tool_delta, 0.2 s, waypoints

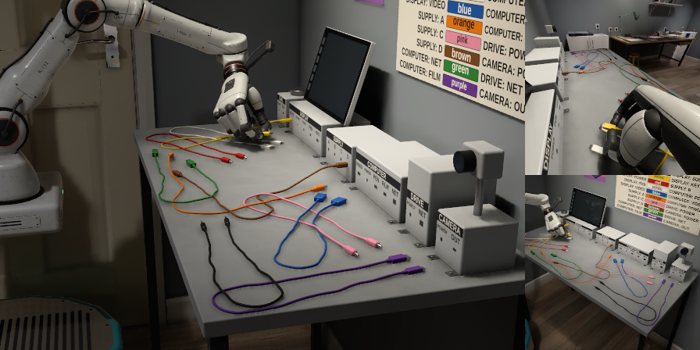R -2 504 1860, 49 84 -22, -42 2 -91, 0, tips 25 53 154, 26 81 156, 9 64 89, -14 61 80, -31 59 73. Base. Camera 1327, 0 31 95, 100 1 0

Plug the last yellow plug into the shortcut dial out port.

R507499500510499485500t503518491i504482489m500500500r499500500l500501500 B500500500
